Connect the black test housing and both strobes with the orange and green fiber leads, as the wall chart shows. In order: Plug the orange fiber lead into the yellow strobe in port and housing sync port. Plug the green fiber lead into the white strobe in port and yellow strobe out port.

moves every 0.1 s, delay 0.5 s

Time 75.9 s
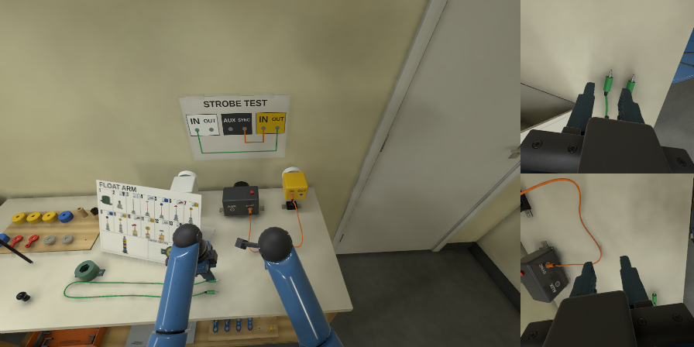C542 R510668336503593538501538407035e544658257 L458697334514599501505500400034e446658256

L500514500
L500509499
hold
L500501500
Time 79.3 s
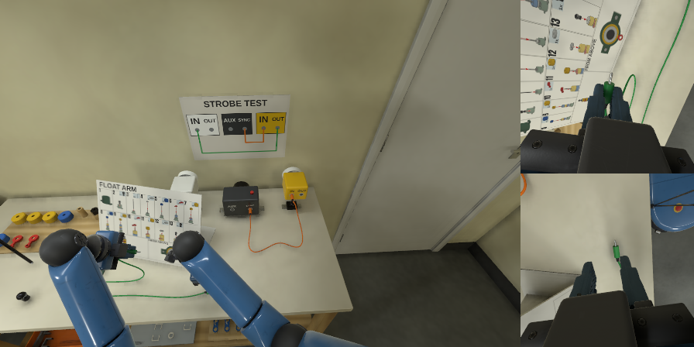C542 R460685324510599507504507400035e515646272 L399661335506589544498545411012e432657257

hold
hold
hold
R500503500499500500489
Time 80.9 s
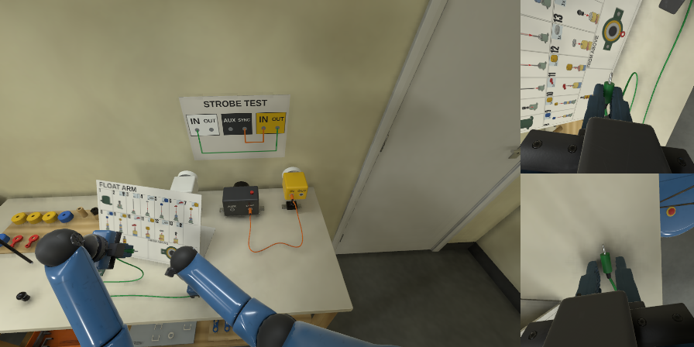C542 R455710323514599500504499400024e510643275 L398661335505589545498545411012e432657257

hold
hold
hold
hold
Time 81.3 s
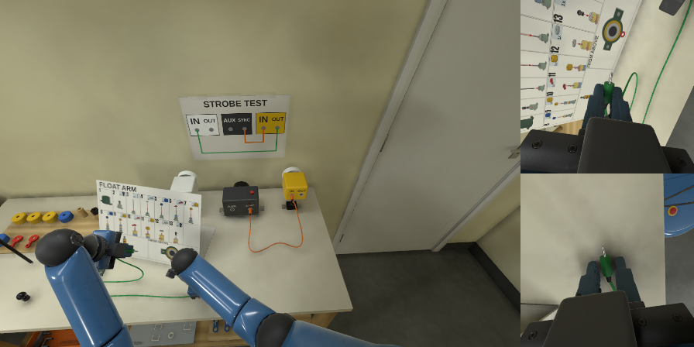C542 R455711323514599500504499400023e510643275 L398661335505589545498545411012e432657257

hold
hold
hold
hold
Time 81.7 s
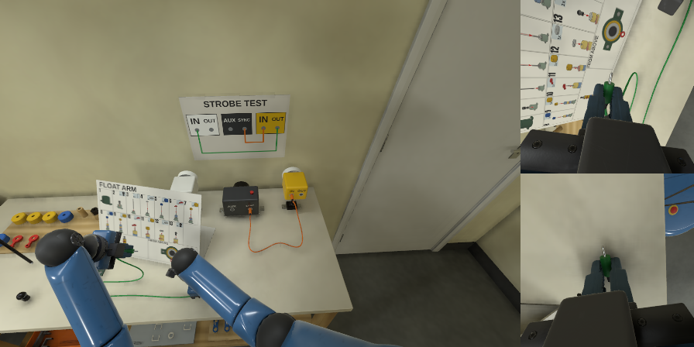C542 R455711323514599500503500400012e510642275 L398661335505589545498545411012e432657257

R501496499
R501489499 L499499500
R500478501500499500500 L498495501502498500500
R500468502500498499500 L496489502504496501500
R499458503500496498500 L493481503506493501500
R498449506502494498500 L489473504509491500500
R495442511508491502500 L486466506511489499500
R493439515514488507500 L485463507511488498500
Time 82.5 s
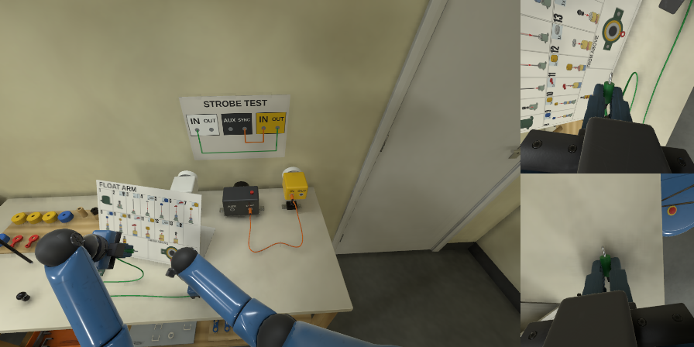C542 R456709323514599500504499400012e511643274 L398661335505589545498545411012e432657257

R493437517518487508500 L486461506511489497500
R493436518520487508500 L486460506510489495500
R493435518520488506500 L485460506509490493500
R493434518519489503500 L485461506509492492500
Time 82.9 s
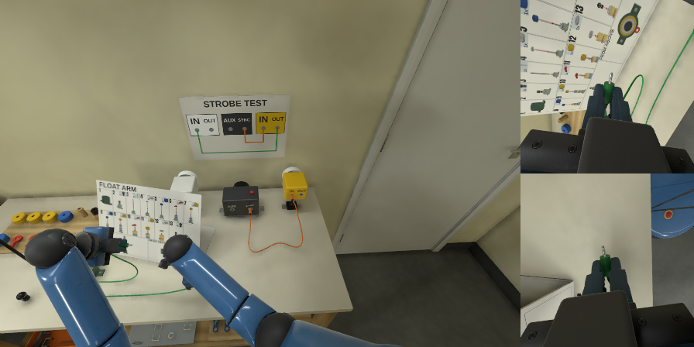C542 R455691324515599502510501400012e509642275 L395653336500585553506553415012e430657257

R493434518518490500500 L485462506509493492500
R493434518518491498500 L486461506509494492500
R494433517517492496500 L486460505509495491500
R495434515516492495500 L487461505509495490500
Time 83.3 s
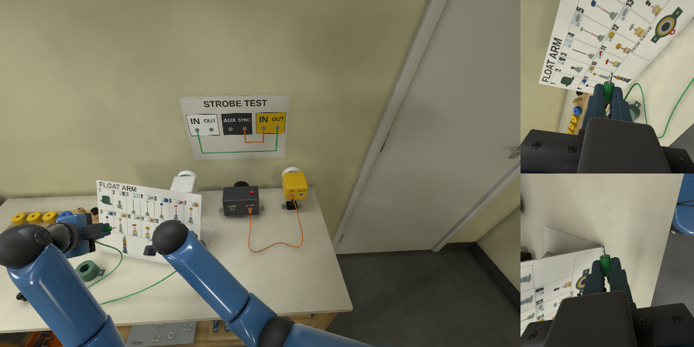C542 R452667331503597525525524406012e510643273 L389638339494576565521564426012e424654263

R498436516515493493500 L489462506508496489500
R504439517514494490500 L492463508507497488500
R515446518512495487500 L498465513505498486500
R528455520511496485500 L505468517503499483500
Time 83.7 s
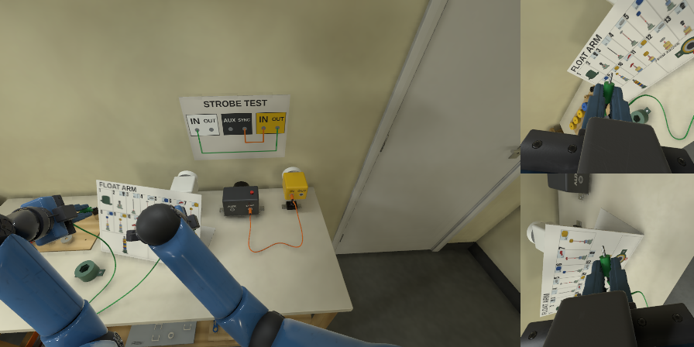C542 R449634339493584554540552424012e503638275 L382618342494566575539570441012e414648269

R543463524509497483500 L514471522501498481500
R553470525507498481500 L520473526499497480500
R558473525505498480500 L522475528498497480500
R559475525504497479500 L522476528498496481500
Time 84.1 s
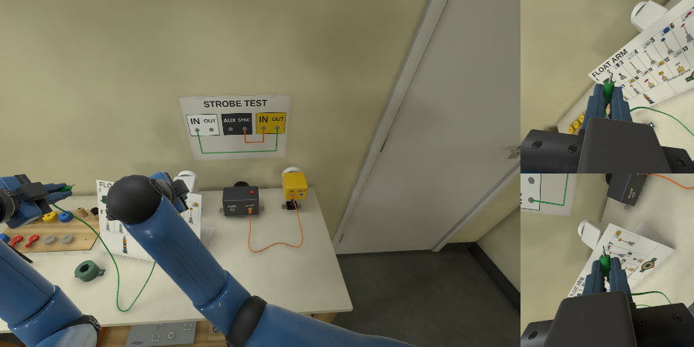C542 R449606347495571571554562442012e494627279 L377601345500557582555569452012e402640275

R558475524502496480500 L521475528497495482500
R557475524501495481500 L520475528496493483500
R556474524501493483500 L520475527496492485500
R556475524501493485500 L520476527496492487500
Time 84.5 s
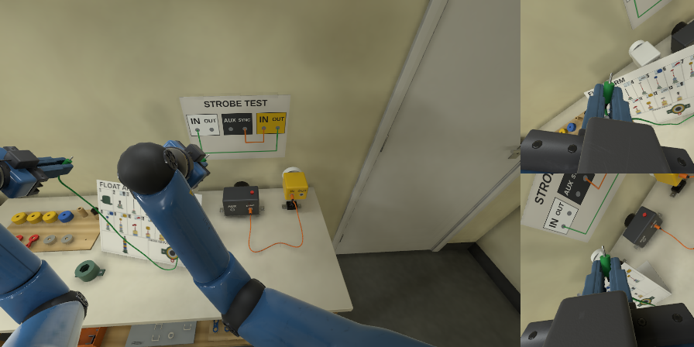C542 R466588357507560580572552454012e494622286 L382588354513554583574551455012e397630284

R557475524501492487500 L520476528496491489500
R556474524502491489500 L520475528497490490500
R555474524503491490500 L520475528498490492500
R555474524504491492500 L519475528499490494500
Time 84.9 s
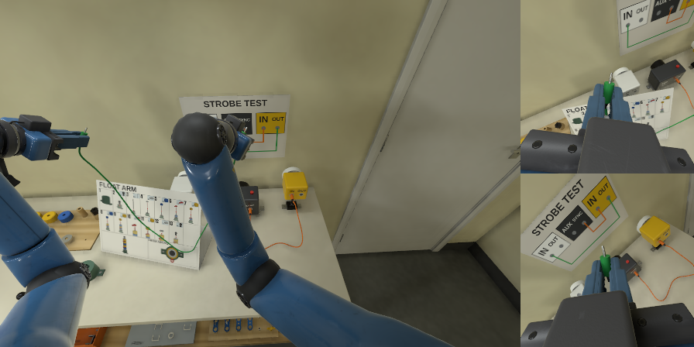C542 R492577367519553583587530461012e501620297 L391577367522554581588525460012e398619296

R554475524503490494500 L518475528504489496500
R554475524502490495500 L517474529508489498500
R554475524501490497500 L517473529509489499500
R553476523500490498500 L517473528509489500500
